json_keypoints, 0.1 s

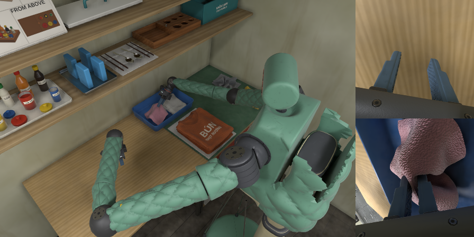R 964 -233 85, 6 71 -70, -6 -70 -71, 10. L 738 340 182, 0 -1 -100, 89 -45 1, 39. Base. Camera -99 831 1440, 45 -55 -71, -77 -64 0
{"right": {"points": [956.8, -317.8, 169.8, 965.1, -222.1, 96.3, 963.3, -243.4, 74.6]}, "left": {"points": [737.6, 340.8, 302.3, 764.2, 326.5, 182.5, 711.6, 353.3, 182.1]}, "base": [0.0, 0.0, 0.000]}

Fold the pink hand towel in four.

{"right": {"points": [958.7, -303.4, 194.0, 966.2, -215.1, 112.0, 964.6, -234.6, 95.0]}, "base": [0.0, 0.2, 0.000]}
